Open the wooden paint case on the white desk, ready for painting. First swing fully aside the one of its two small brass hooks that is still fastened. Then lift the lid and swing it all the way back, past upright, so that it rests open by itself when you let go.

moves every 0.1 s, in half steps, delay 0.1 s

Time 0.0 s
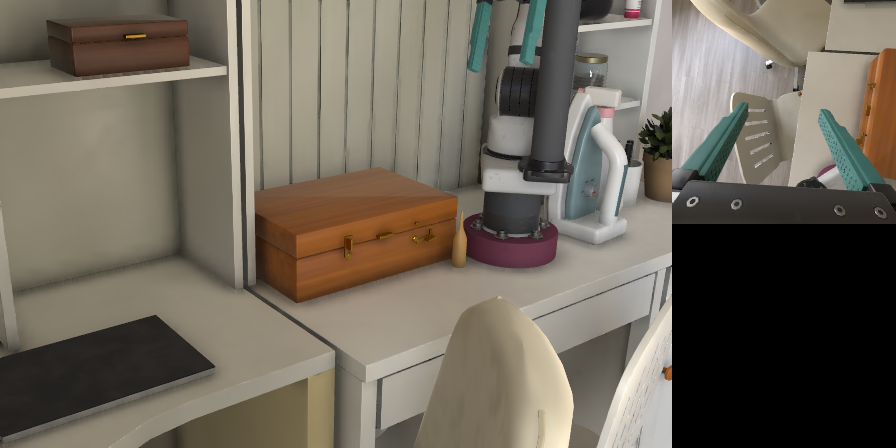C520 R559549535481587455437525574080

hold
R487506502499506501500
R468518503497514506495
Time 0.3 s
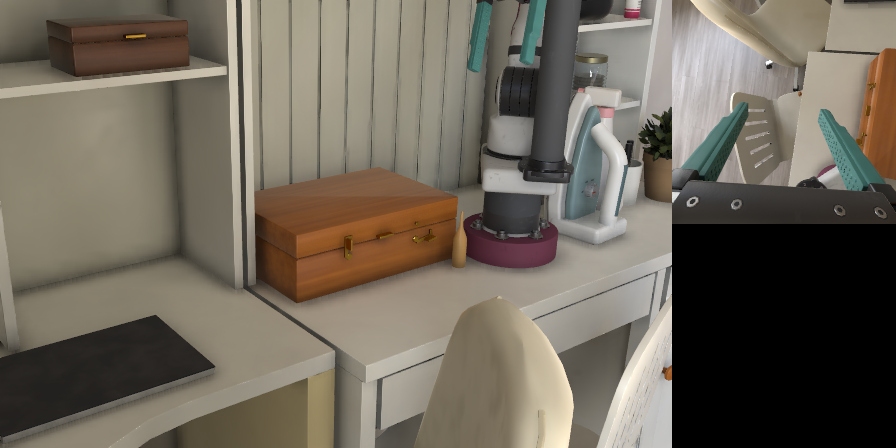C520 R559549535481587454437525574080

R445528504498524509500
R428536507498530509484
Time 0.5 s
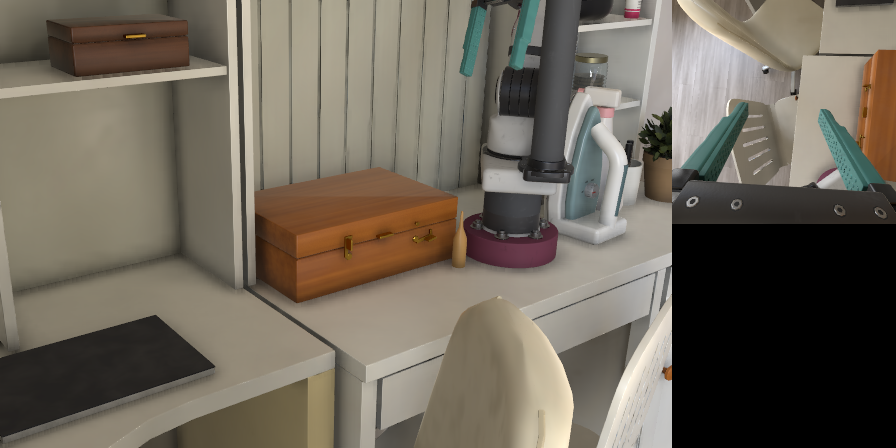C520 R555552535476586455441524577080

R417542513500536508500
R410544518503542508483
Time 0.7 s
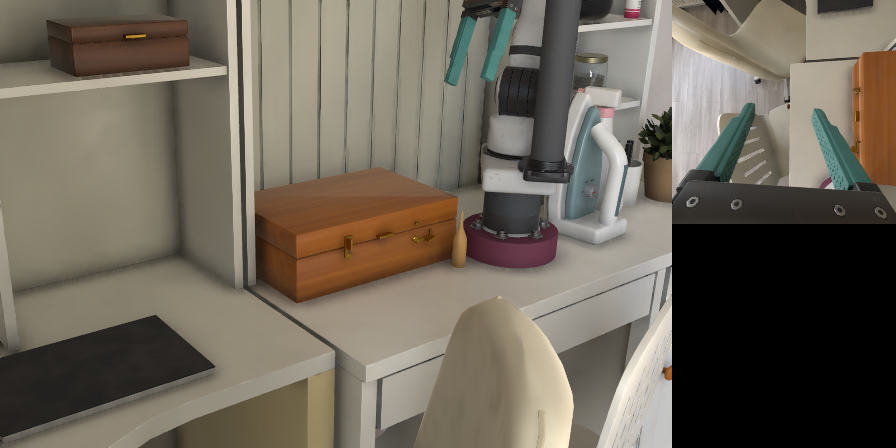C520 R547555536470585457450524583064

R409548522505546510500
R412552525508548512479
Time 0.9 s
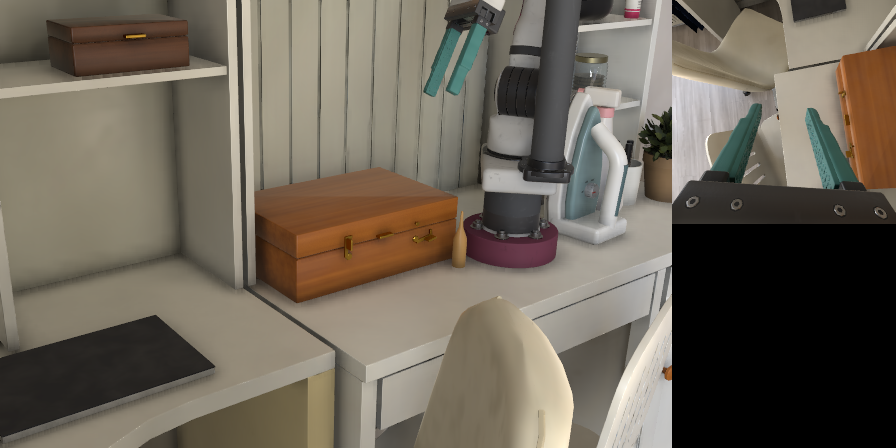C520 R538560537462585464463522590048

R418556527510552512500
R426560530512554511477
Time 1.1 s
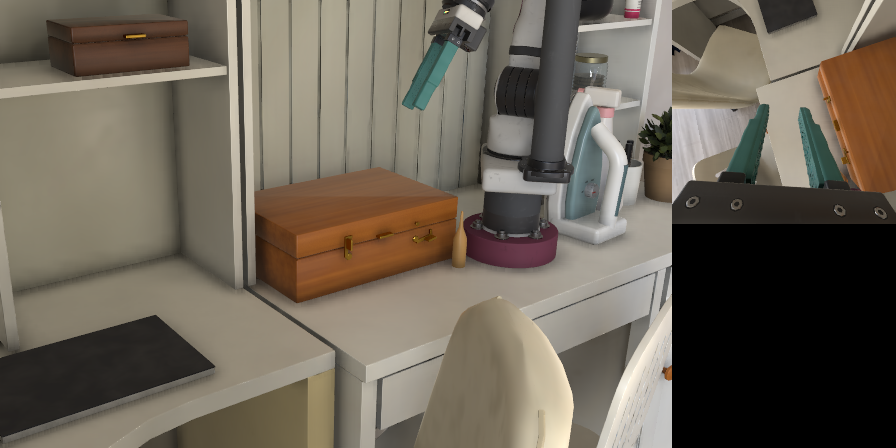C520 R527568540451584477482517597029

R436568531513556509500
R446578532516562506486
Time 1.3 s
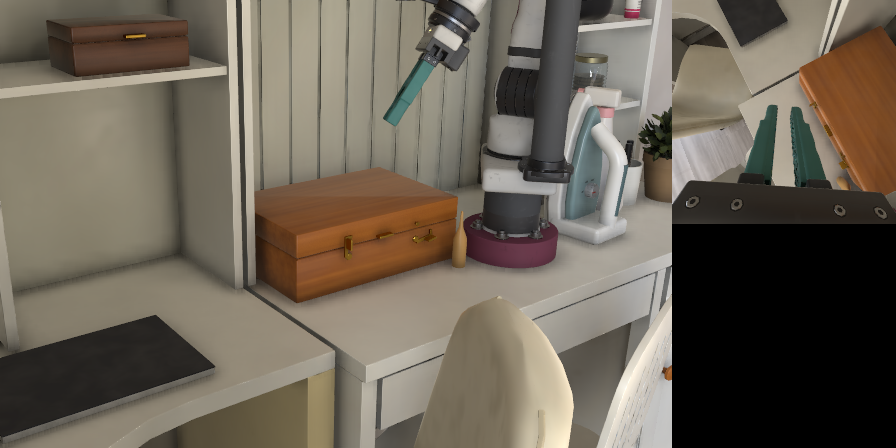C520 R521573543447584487496513599010

R457586531516566504500
R471592528514570502500
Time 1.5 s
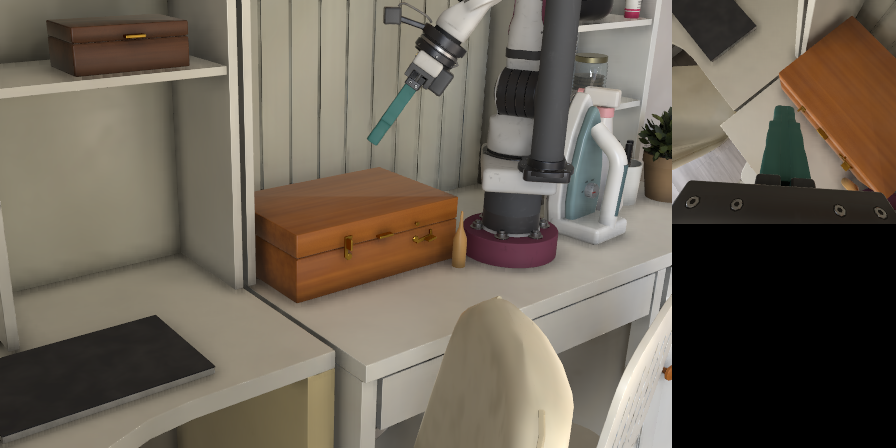C520 R516581546445583504519508598000

R488594522511570500500
R502596515510568498500
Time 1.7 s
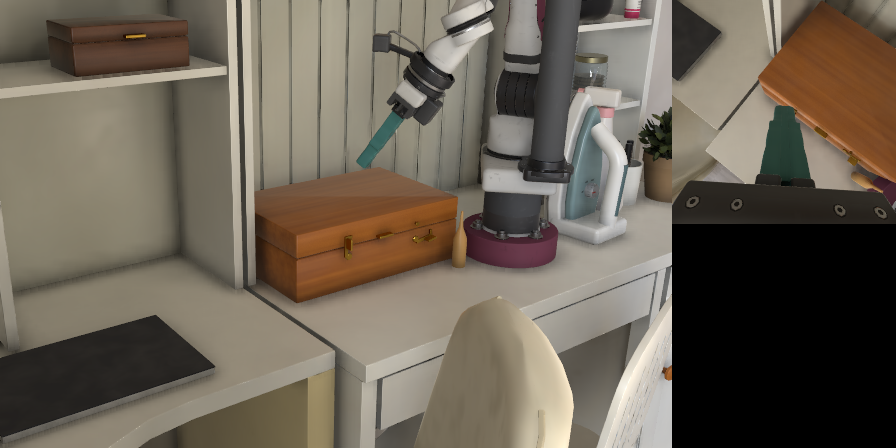C520 R513591548448583521542503591000

R513590509507560498500
R519578503503552500500
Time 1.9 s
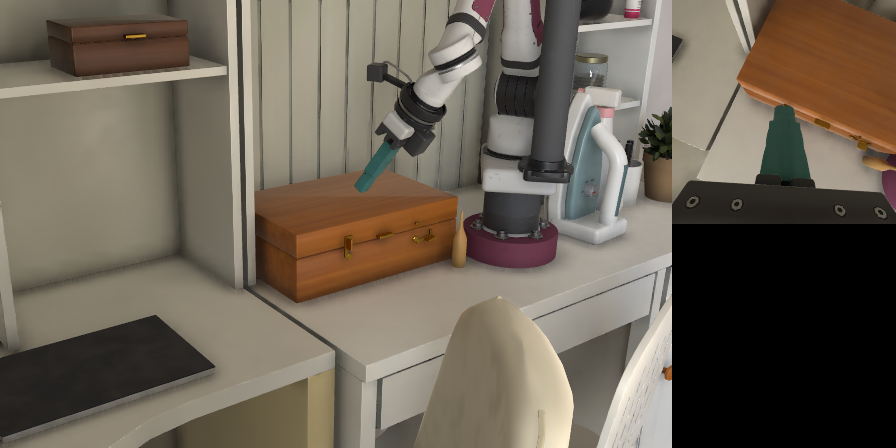C520 R514601550456582536562500578000

R520560499501540501500
R518544498502526504500
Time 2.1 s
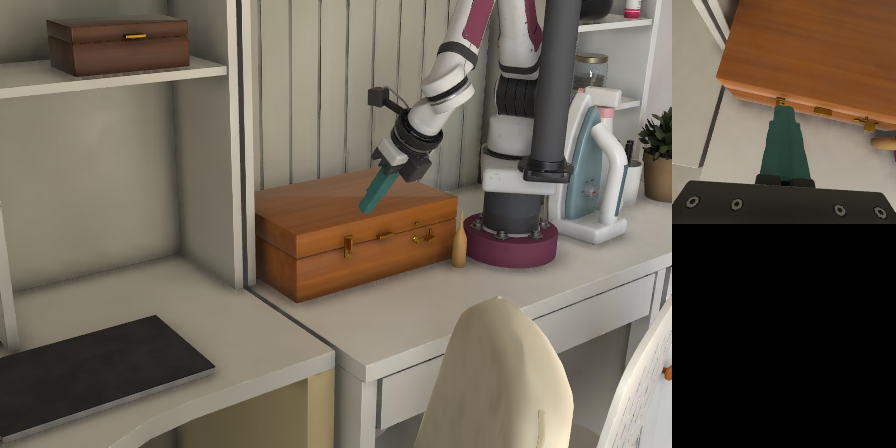C520 R516608550462582544575499566000

R513526498502514504500
R506512500
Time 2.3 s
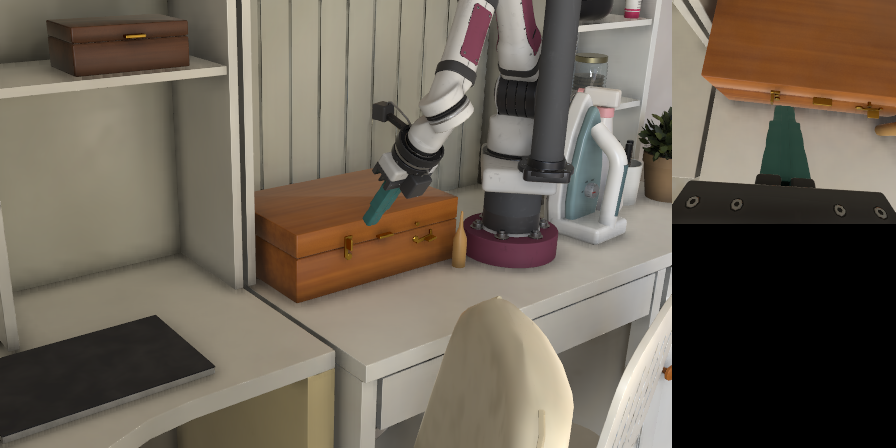C520 R518612550464580548580500560000

hold
hold
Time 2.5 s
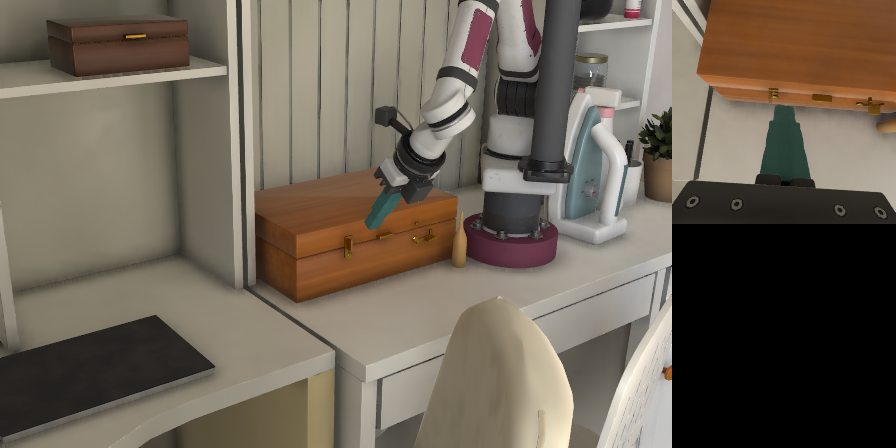C520 R518613550465580548581500559000

R500500500
R495510506
R486524512
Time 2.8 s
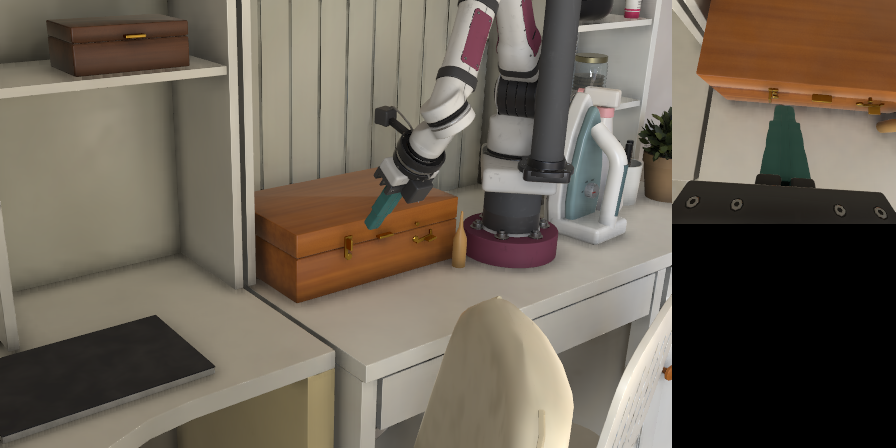C520 R518613550465580548581500559000

R482532516
R484534518
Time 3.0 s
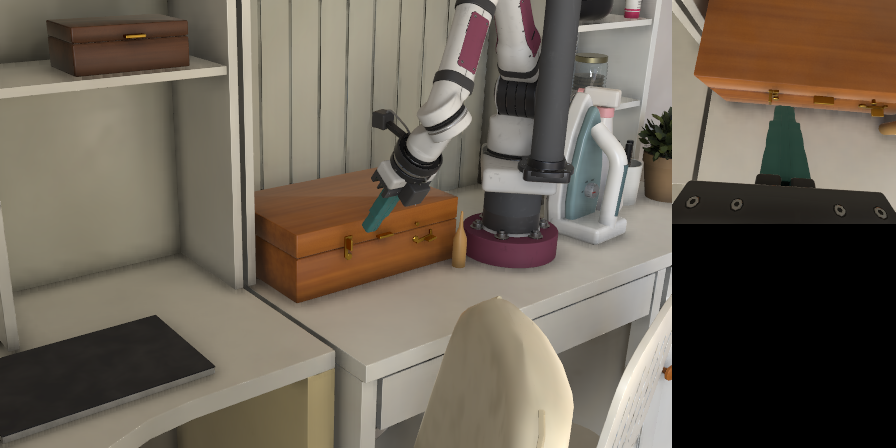C520 R517615551465580548581500559000

R486528512
R487522505
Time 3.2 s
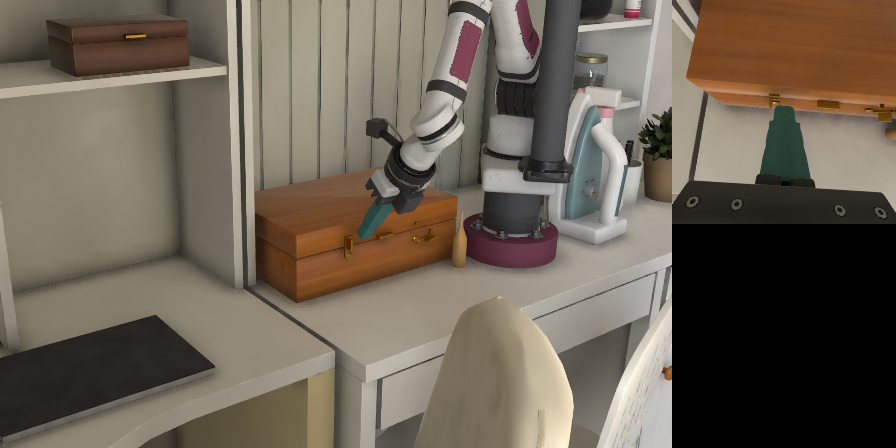C520 R515619553465580548581500559000

R487512496
R486508492
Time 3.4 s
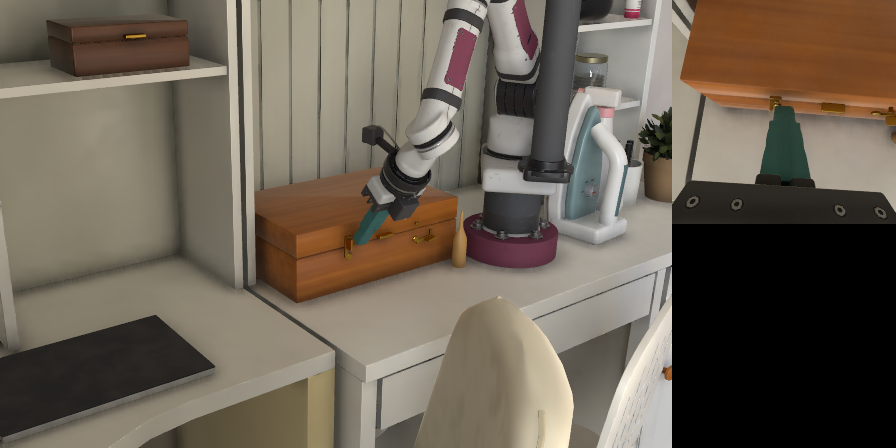C520 R514621553465580548581500559000

R485508489
R485510489
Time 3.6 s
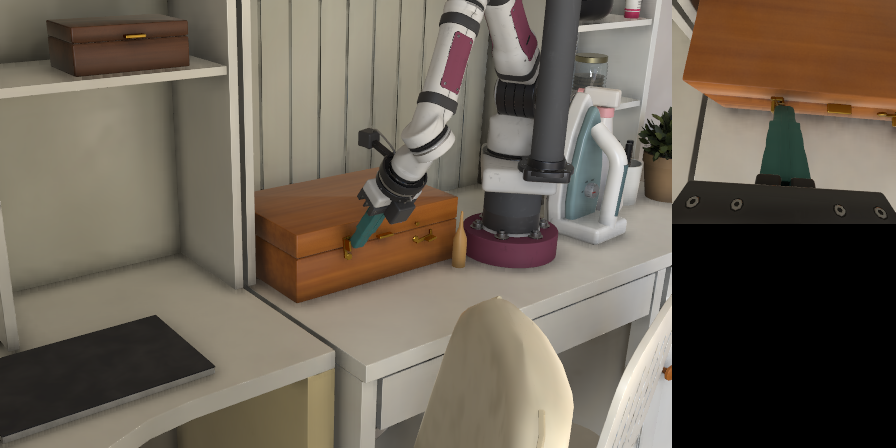C520 R512622553465580548581500559000

R487512491
R488514492
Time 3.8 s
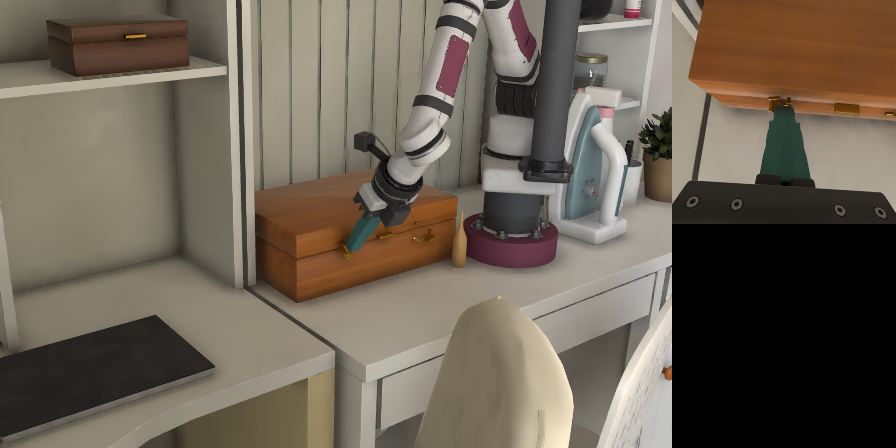C520 R510624551465580548581500559000

R491516495
R493518496
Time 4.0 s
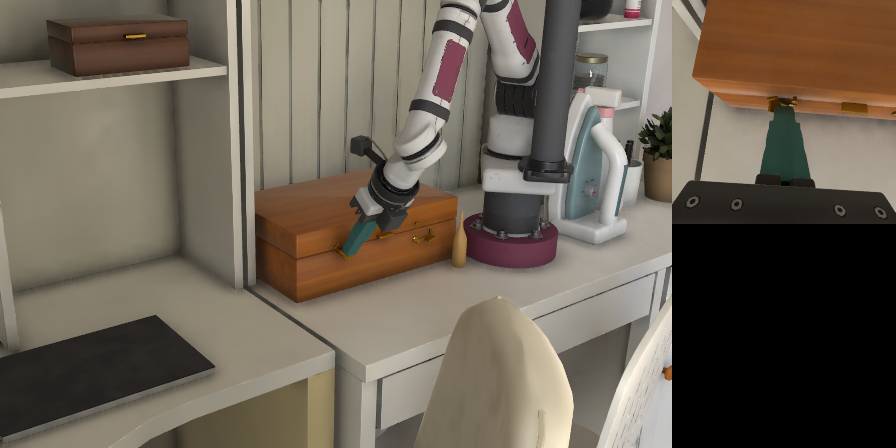C520 R509625551465580548581500559000

R497518497
R499516499
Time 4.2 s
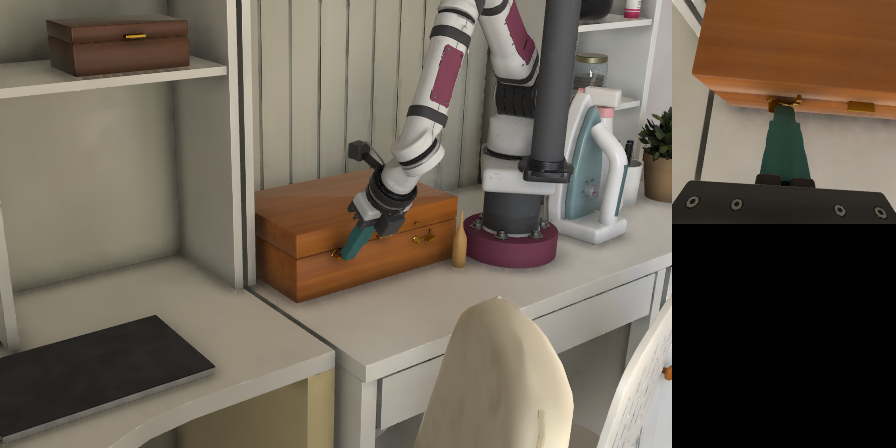C520 R509627550465580548581500559000

R500510500
hold
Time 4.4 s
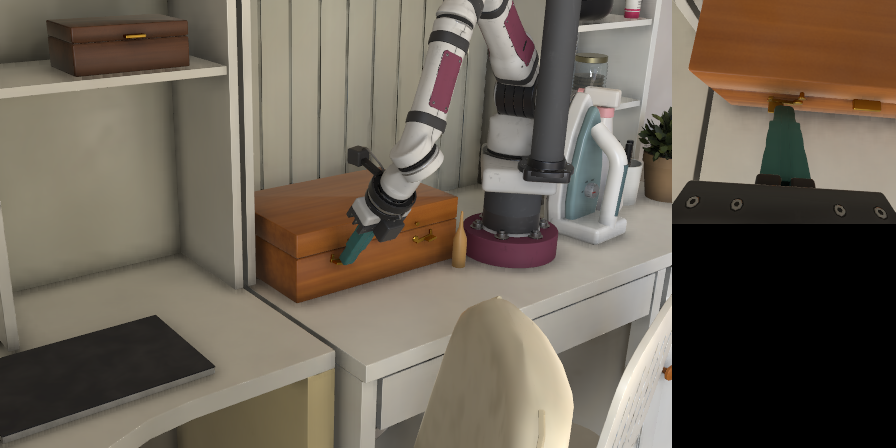C520 R509628550465580548581500559000

hold
R504494498
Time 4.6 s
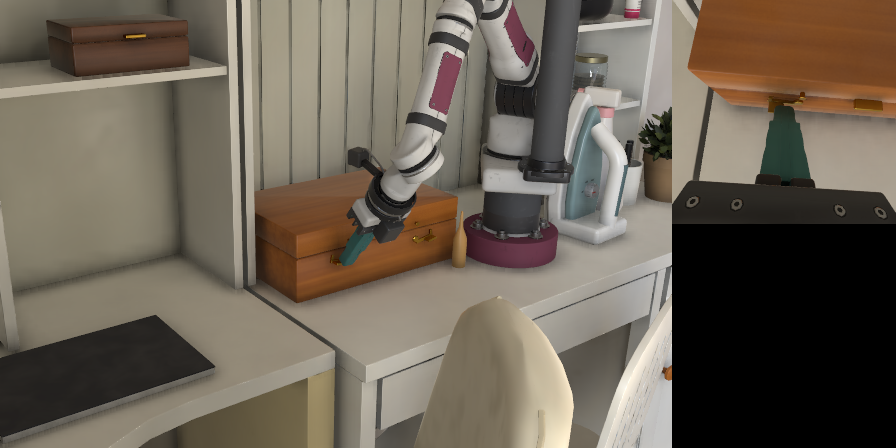C520 R509628550465580548581500559000

R511486500499500499515
R523478505
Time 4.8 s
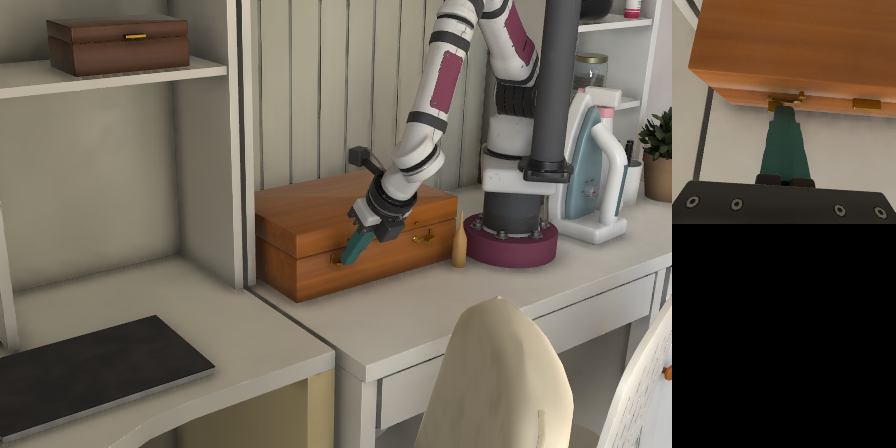C520 R509628550465580548581500559000

R533474511499500499537
R545472522
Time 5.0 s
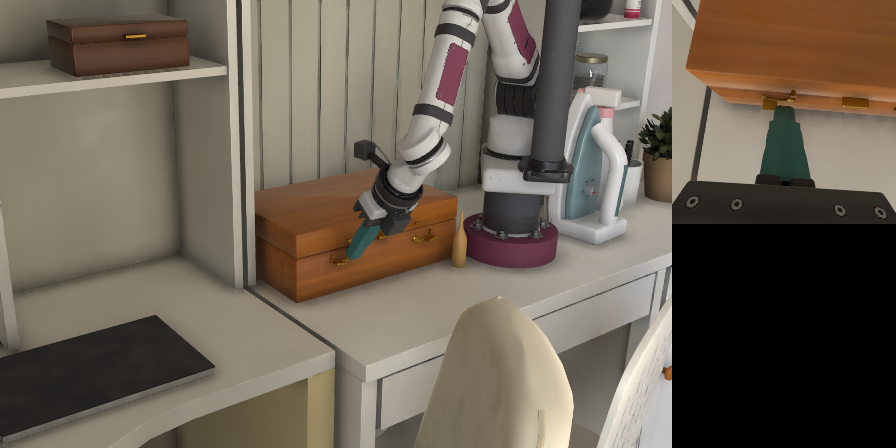C520 R512625551465581547581501559000

R552472532499502499540
R552476535500502497540
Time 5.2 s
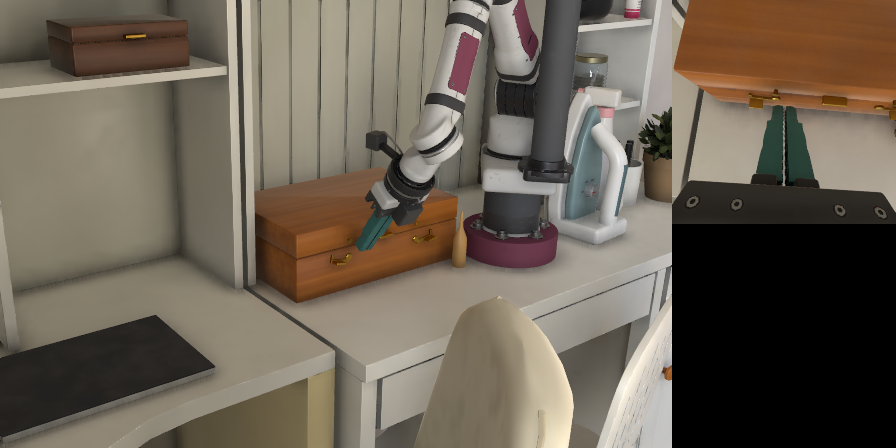C520 R517622553465581547581501559009

R550482535500502497536
R539490531
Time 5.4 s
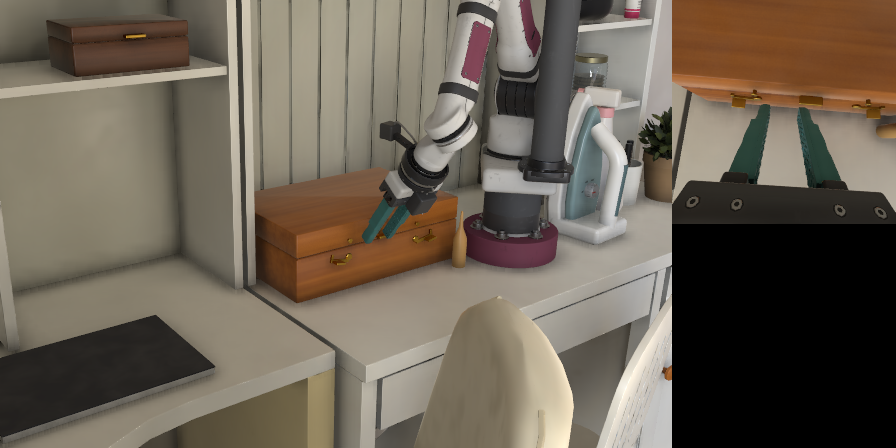C520 R522620557465582547581501559038

R527496527
R515500516
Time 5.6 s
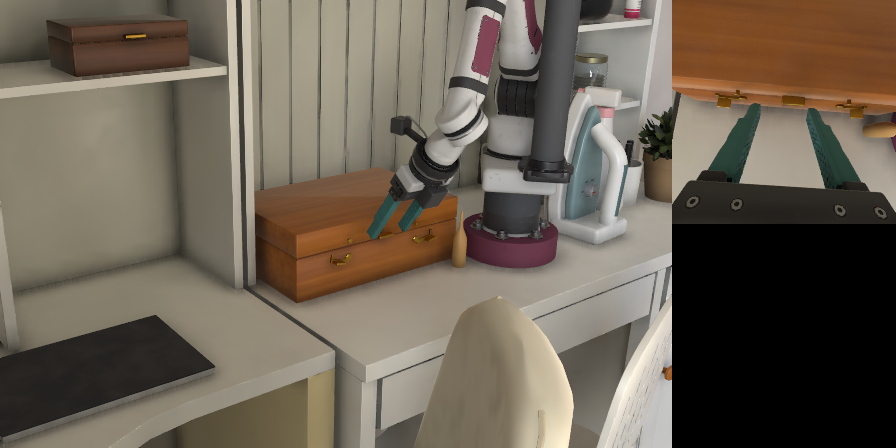C520 R526619560466582546581501559052

hold
hold
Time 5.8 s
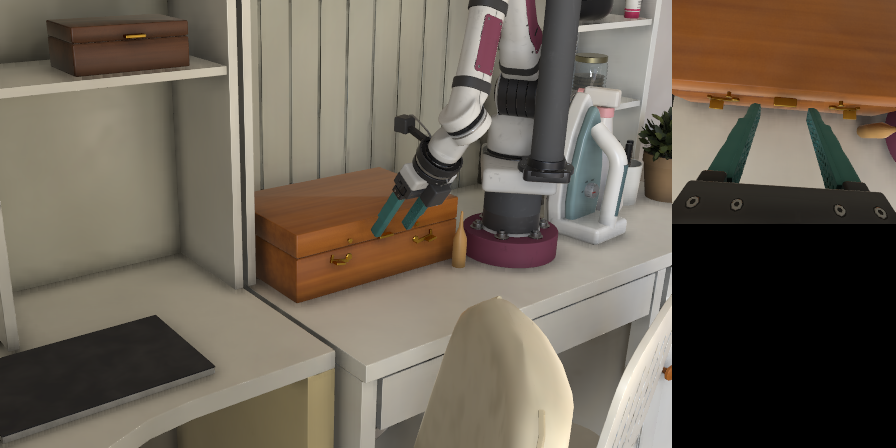C520 R527619561466582547581500558052

hold
R496510507500500500493
